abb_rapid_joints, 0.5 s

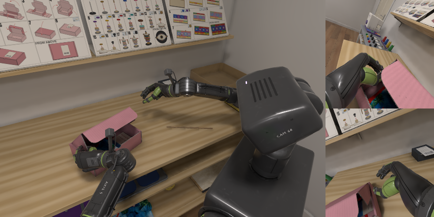R joints 72 60 -60 116 41 -63 119, 584 -219 956, 54 61 -58, 75 -66 0, 32, tips 15 23 124, 23 71 126, 6 71 125, -10 40 66, -21 40 59. L joints 59 29 -69 108 -6 -91 153, 611 114 868, 84 -36 -40, -39 -92 0, 0, tips 16 -38 124, 24 -53 126, 6 -52 124, -10 -43 56, -22 -42 51. Torso joints 263. Base. Camera 27 387 1466, 49 -66 -57, -79 -61 2
T_ROB_R: MoveAbsJ [71.7,60.2,-60.1,115.5,40.9,-63.1,118.6], vmax, fine, tool0;
T_ROB_R: g_MoveTo 32.3;
T_ROB_R: Set_thumb [15.2,23.3,124.4];
T_ROB_R: Set_index [23.4,70.5,125.6];
T_ROB_R: Set_middle [6.2,70.7,125.1];
T_ROB_R: Set_ring [-10.2,40.2,65.9];
T_ROB_R: Set_little [-21.1,39.5,59.3];
T_ROB_L: MoveAbsJ [58.9,29.4,-68.7,108.1,-5.7,-91.2,153.0], vmax, fine, tool0;
T_ROB_L: g_MoveTo 0.0;
T_ROB_L: Set_thumb [16.0,-37.9,124.1];
T_ROB_L: Set_index [24.3,-53.0,126.1];
T_ROB_L: Set_middle [6.0,-52.5,124.5];
T_ROB_L: Set_ring [-9.8,-42.9,55.5];
T_ROB_L: Set_little [-22.0,-42.2,50.6];
Set_torso [263.0];
Set_base [0.0,0.0,0.0];

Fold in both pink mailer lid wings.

T_ROB_R: MoveAbsJ [75.9,58.0,-61.5,114.8,44.0,-63.8,106.7], vmax, fine, tool0;
T_ROB_R: g_MoveTo 59.9;
T_ROB_R: Set_thumb [15.2,9.3,124.4];
T_ROB_R: Set_index [23.4,84.5,125.6];
T_ROB_R: Set_middle [6.2,84.7,125.1];
T_ROB_R: Set_ring [-10.2,40.3,65.2];
T_ROB_R: Set_little [-21.7,39.5,58.9];
T_ROB_L: MoveAbsJ [58.9,29.5,-68.8,108.1,-5.5,-91.0,152.9], vmax, fine, tool0;
T_ROB_L: Set_thumb [16.7,-51.2,119.6];
T_ROB_L: Set_index [19.7,-36.7,119.0];
T_ROB_L: Set_middle [6.0,-51.7,124.1];
T_ROB_L: Set_ring [-9.9,-43.1,55.2];
T_ROB_L: Set_little [-21.7,-42.3,50.8];
Set_base [0.2,0.0,0.0];
